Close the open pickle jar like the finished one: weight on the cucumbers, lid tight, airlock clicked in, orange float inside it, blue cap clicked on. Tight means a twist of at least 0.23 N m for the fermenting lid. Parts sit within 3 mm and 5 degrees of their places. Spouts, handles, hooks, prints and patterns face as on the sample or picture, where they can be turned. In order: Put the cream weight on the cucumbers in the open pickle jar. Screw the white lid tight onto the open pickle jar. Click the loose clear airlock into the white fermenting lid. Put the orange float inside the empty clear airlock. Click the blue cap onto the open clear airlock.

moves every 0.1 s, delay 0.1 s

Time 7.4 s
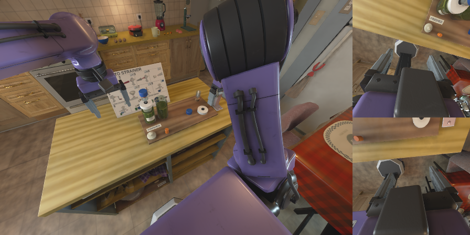C549 R552600365500600500584500554094e521512294 L443575324500600500584500554094e433514241

hold
R500497500 L500497500
R500490500e500491500 L500490500e500491500
R500481500e500482500 L500481500e500482500
R500472500e500474499 L500472500e500474500
R500468499e501471498 L500468499e501472500
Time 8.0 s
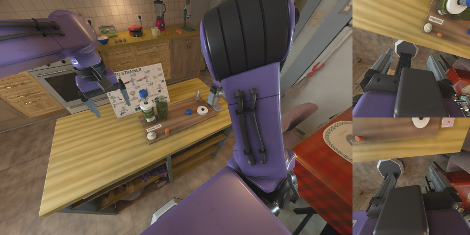C549 R552599365500600500584500554094e521512294 L443575324500600500584500554094e433514241

R500469499e501471498 L500469499e501472500
R500473499e500473500 L500473499e500473500
R500481500e499476503 L500481500e499475501
hold
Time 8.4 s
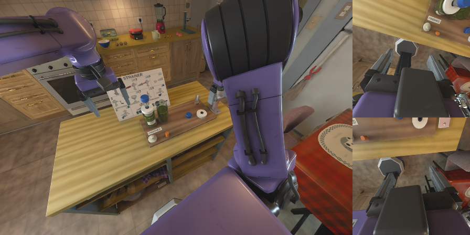C549 R552598365500600500584500554094e521512294 L443574324500600500584500554094e433514241

hold
hold
R500499500 L500499500
hold
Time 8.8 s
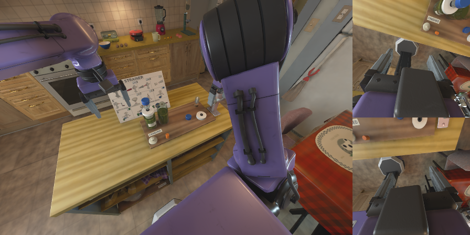C549 R552600365500600500584500554094e521512294 L443576324500600500584500554094e433514241

hold
hold
B507500509
B520500524
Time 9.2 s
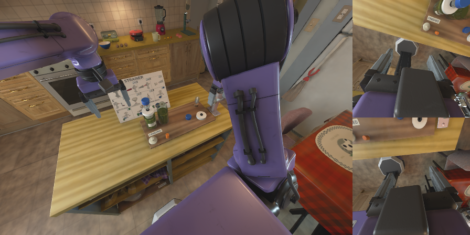C549 R552600365500600500584500554094e521512294 L443575324500600500584500554094e433514241

R497500502 L497501501 B533501540
B537501544
B529501535
hold
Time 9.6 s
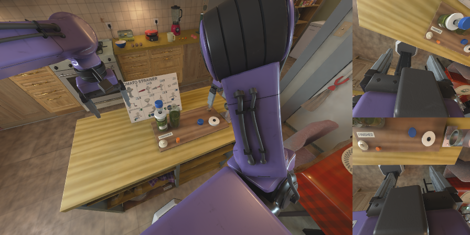C549 R552600365500600500584500554094e523512292 L443576324500600500584500554094e435514240

R506497493 L507496494
L513493488
hold
R503499496
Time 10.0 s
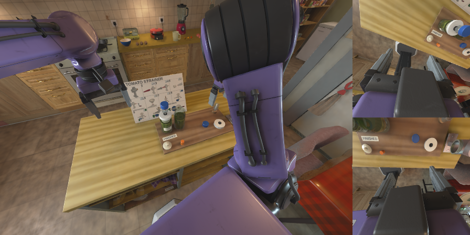C549 R553599364500600500584500554094e521511292 L444575323500600500584500554094e434513239

hold
hold
hold
hold
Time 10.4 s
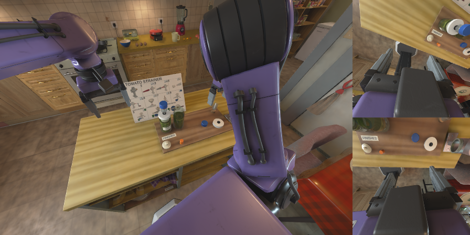C549 R553600365500600500584500554094e522512293 L444576324500600499584500554094e435514240

hold
hold
hold
hold
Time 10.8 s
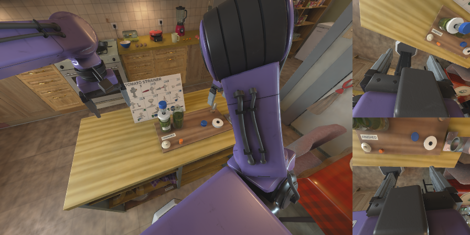C549 R552599365500600500584500554094e520512296 L443575325500600500584500554094e432514242

hold
R500503498498500500500
R499510492495499499500e501502505
R496522485490498497500e503503510
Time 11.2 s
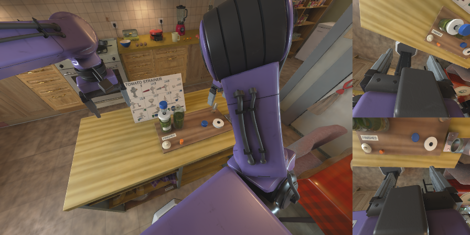C549 R552600365500600499584501554094e521512294 L443575324500600500584500554094e433514241

R491535479485497495500e505505516
R488546471479495494500e507508522
R486554463475493492500e509512528
R485558455473491491500e511516533
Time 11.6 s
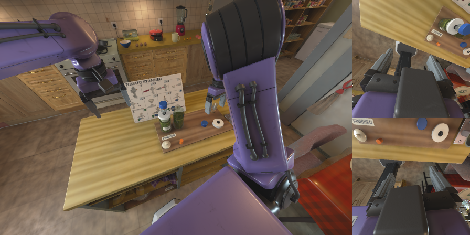C549 R550612358506598481582506557094e522514299 L444575324500600500584500554094e433514241

R483559449472488489500e513519536
R481557445472485488500e516522538
R479554445474481489500e518526540
R476550447477478490500e521530540
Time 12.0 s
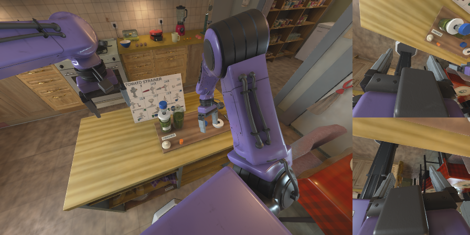C549 R544631341523585453575515564094e526520311 L443575324500600500584500554094e433514241

R472545453483476493500e523533539
R466541460489476497500e526535537
R460536468496477502500e529537534
R452531477502479507500e530537530
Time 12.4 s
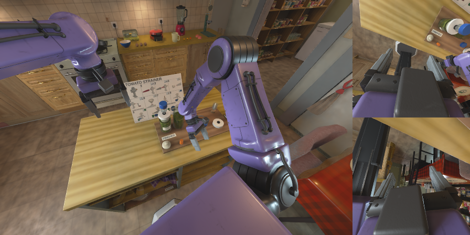C549 R535647325543572446557524579094e533530324 L443575324500600500584500554094e433514241

R445526487508482511500e532537526
R439519498513487515500e532536522
R436511507517492519500e534535518
R435503516519497521500e534534515
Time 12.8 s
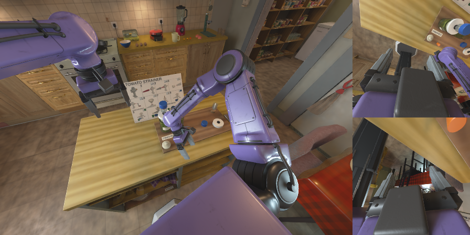C549 R517655321544581462537522590094e542542333 L443575324500600500584500554094e433514241

R438495523520502522500e534530511
R443489529520506522500e532528508
R450484532520509521500e529522504
R458481533518510519500e525519502
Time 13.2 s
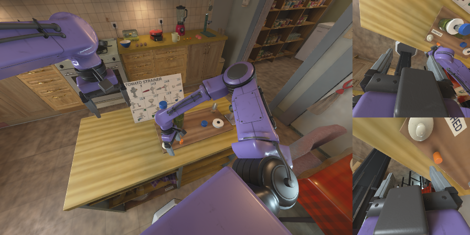C549 R496654328522596481535510593094e552553337 L443576324500600500584500554094e433514241

R467481530515510516500e522516501
R475482526512508513500e517512500
R484486519509506509500e513509500
R490491512
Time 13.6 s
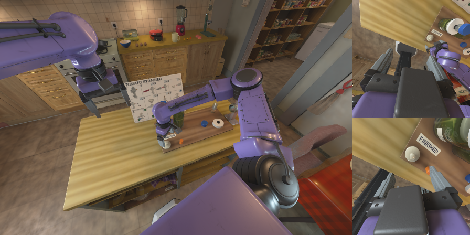C549 R486648338504600497544501590094e560558338 L443575324500600500584500554094e433514241

R496496506503502503500
R498499502
hold
hold
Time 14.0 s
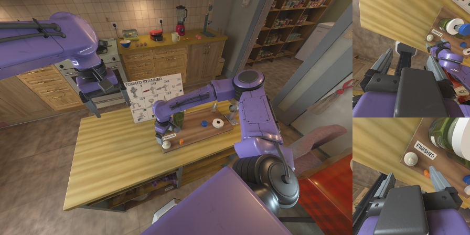C549 R484646340500600500546500589094e562560338 L443575324500600500584500554094e433514241

R501510499500500500460
R501522499499500500460
R501535499499500500460
R501542500500500500488e492520504
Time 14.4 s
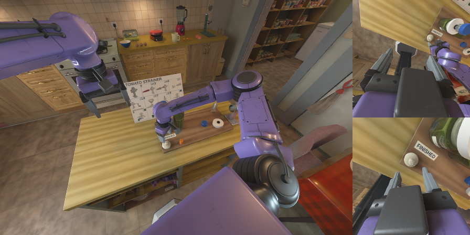C549 R484650340500600500546500589050e561561338 L443575324500600500584500554094e433514241

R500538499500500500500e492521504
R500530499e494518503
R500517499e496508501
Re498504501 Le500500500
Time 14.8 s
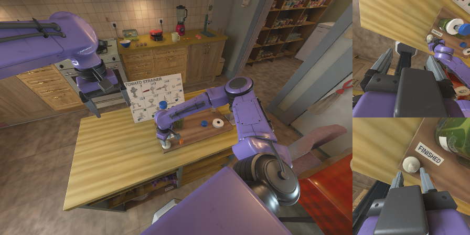C549 R484662340500600499546500589047e558567339 L444576324500600500584500554094e433514241

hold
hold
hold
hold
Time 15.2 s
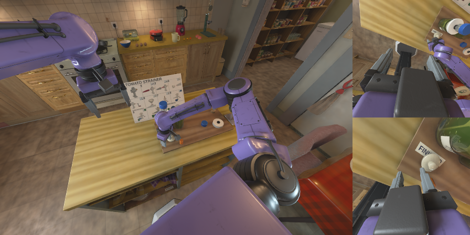C549 R484664340500600500546500589047e558568340 L443575324500600500584500554094e433514241

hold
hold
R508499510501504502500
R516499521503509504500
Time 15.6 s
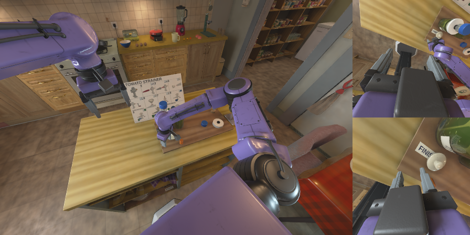C549 R484664340500600500546500589047e558568340 L443576324500600500584500554094e433514241

R522499535506516507500
R523501542507521510500
R518503541507521510500
R511503534506518508500e519507495
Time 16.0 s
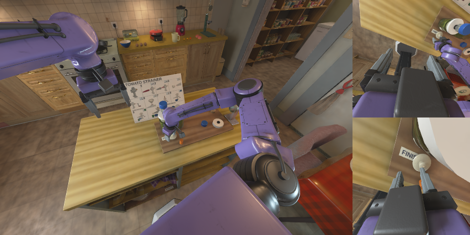C549 R491664351492599506561500579047e566568338 L443575324500600500584500554094e433514241

R504502522504511505500
hold
hold
hold
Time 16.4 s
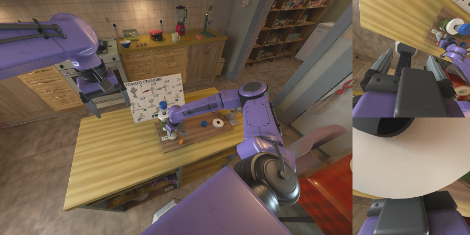C549 R493665358487599512571501571047e572570337 L443576324500600500584500554094e433514241

hold
R500505499
R500510499
R500513499
R500512499
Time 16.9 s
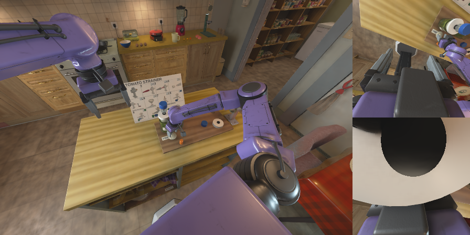C549 R493666358487598512571501571047e571570337 L443576324500600500584500554094e433514241

R500508499
R500504500500500500467
R500500500
hold
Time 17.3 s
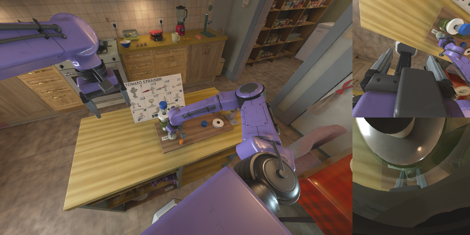C549 R493669358487598512571501571020e570571337 L443576324500600500584500554094e433514241

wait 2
R500499500501500500493
R500492500501500500504
R500479499
R501461500
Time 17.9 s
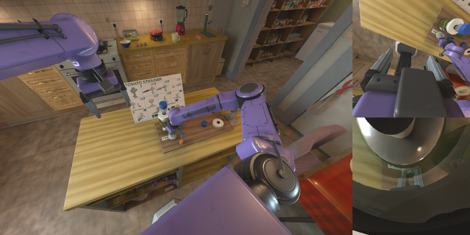C549 R493669358487598512571500571020e570571337 L443576324500600500584500554094e433514241

R502444500e518483492
R505434501e522481489
R508429502e524481487
R513429504e526482485
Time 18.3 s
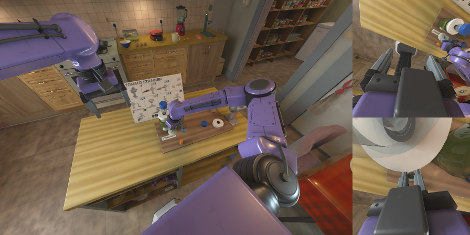C549 R493653358487598513571500571020e576566335 L443576324500600500584500554094e433514241

R519431506e526486484
R527438509e529492482
R535449514499500499500e531499481
R534461522
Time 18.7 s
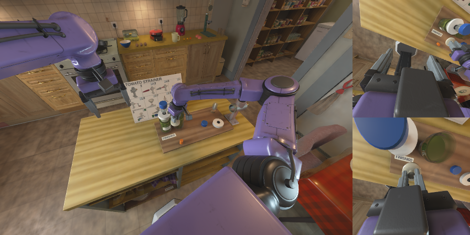C549 R499630360487598513571500571020e585560329 L443575324500600500584500554094e433514241

R526473531
R510484540
R494494547
R485503545
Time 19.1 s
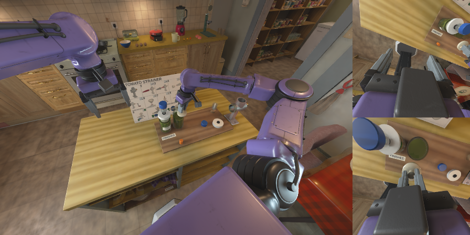C549 R507619369488599512571501571020e589560326 L443575324500600500584500554094e433514241

R485511534
R490513521
hold
hold
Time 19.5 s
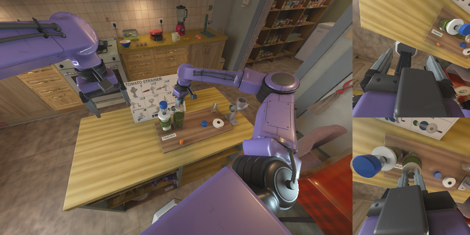C549 R504622381488599511571500571020e581558331 L444576324500600500584500554094e434514241

hold
hold
hold
R499505499
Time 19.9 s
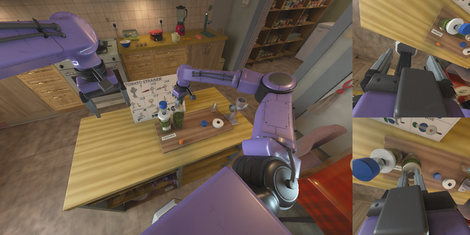C549 R503623382488599512571500570020e580558331 L443575324500600500584500554094e433514241

R499511499
R499518498e500509502
R499521499e498509503
R499525499
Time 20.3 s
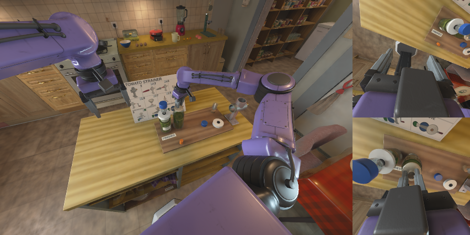C549 R503626382488599512571500570020e580559332 L443575324500600500584500554094e433514241

R500526500
R500527500
R500526500
R500521500
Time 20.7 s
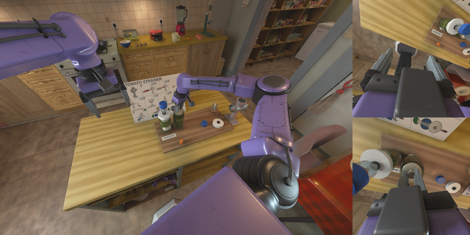C549 R503634382488599512571500571020e579562333 L443575324500600500584500554094e433514241

R500516499
R500509499
R500504499501500500510
R500501500501500500507
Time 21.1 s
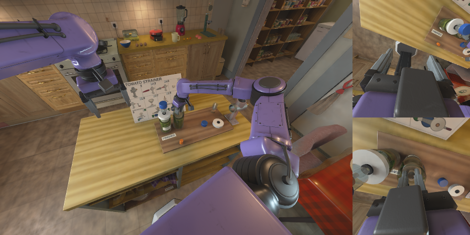C549 R503641382488599512571500570020e578563333 L443575324500600500584500554094e433514241

hold
R500500500
hold
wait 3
R500487500
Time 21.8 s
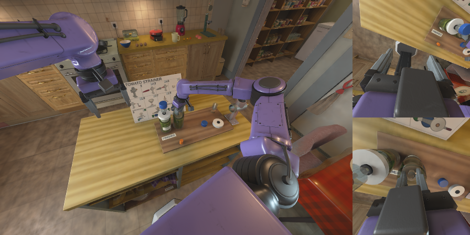C549 R503641382488598513571500570027e578563333 L443575324500600500584500554094e433514241

R501473500
R504460500499499500500e509491494
R510456500499498500500e512494493
R523463500499496499500
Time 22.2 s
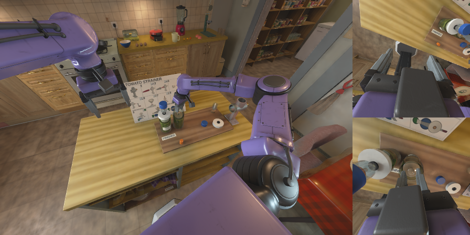C549 R504632382488598512571500571027e580561332 L443575324500600500584500554094e433514241

R538474501498493498500
R554490502498492497500
R563502503497491497540
R568513503497491497540
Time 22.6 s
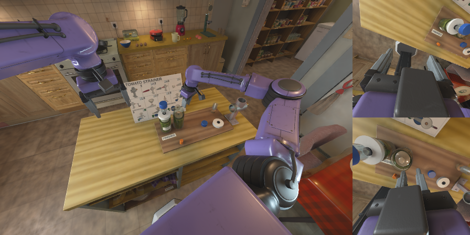C549 R514624382488599510566500575027e588562328 L443575324500600500584500554094e433514241

R569519502497490497540
R568522502498491497532
R568522502498491497500
R567523502498491496500
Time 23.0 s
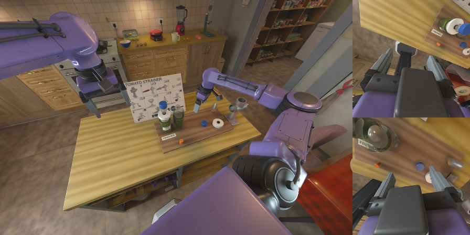C549 R539630384491599506557500582094e599569320 L443575324500600500584500554094e433514241

R567525502498491496500
R565530502498491496500
R561536502499491496500
R554544502499491497500
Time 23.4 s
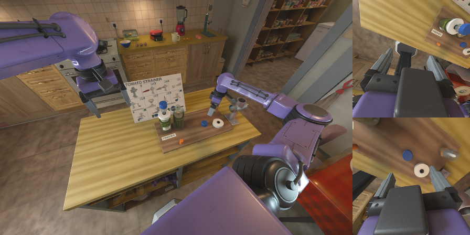C549 R561639385494600503548500588094e606575312 L443575324500600500584500554094e433514241

R546551502499490496500
R534556501499490496500
R523556500499491496500
R513548500499492497500
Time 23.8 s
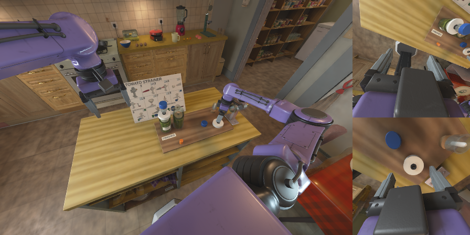C549 R575656385497600501537500593094e608577310 L443575324500600500584500554094e433514241

R506536500500494498500
R502521500
R500510500
hold
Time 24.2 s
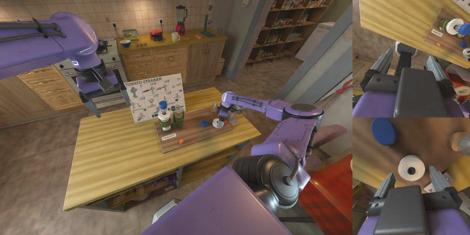C549 R578667385500600500531500595094e605576314 L443575324500600500584500554094e433514241

hold
hold
R500507500
R500515500
R500519500
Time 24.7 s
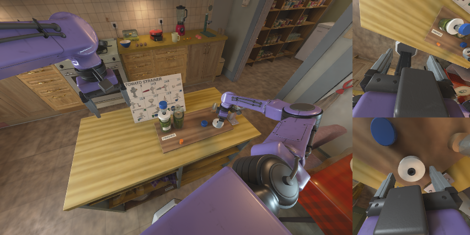C549 R578668385500600500531500595094e604576315 L443575324500600500584500554094e433514241

R500518501
R500512501
R500506500500500500460
R500501499500500500460
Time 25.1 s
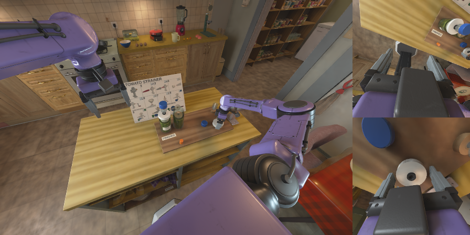C549 R578674385500600500531500595094e602575318 L443575324500600500584500554094e433514241

R499498500500500500460
R499498500500500500490
R499498500500500500490
R500499500500500500490
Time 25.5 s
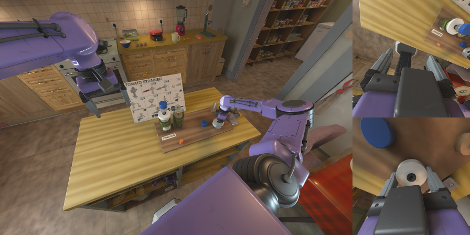C549 R578674385500600500531500595076e601575318 L443575324500600500584500554094e433514241

hold
hold
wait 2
R500488500
R499473499500499500500
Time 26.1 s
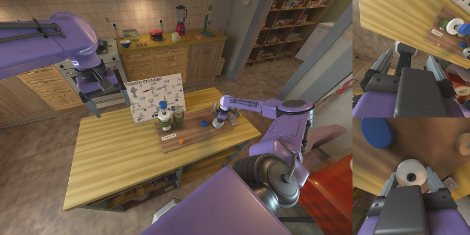C549 R578674385500600500531500595076e601575318 L443575324500600500584500554094e433514241

R496455499500495500500
R492443499500489500500
R486437499500473500500
R479436498500457499500
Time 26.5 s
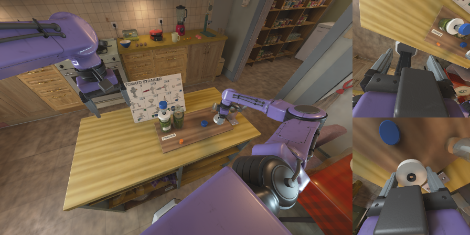C549 R576660385499600501524500597076e606576313 L443575324500600500584500554094e433514241

R469440498500444499500
R460446497499438499500
R450455496499436500500
R443465495499435500500
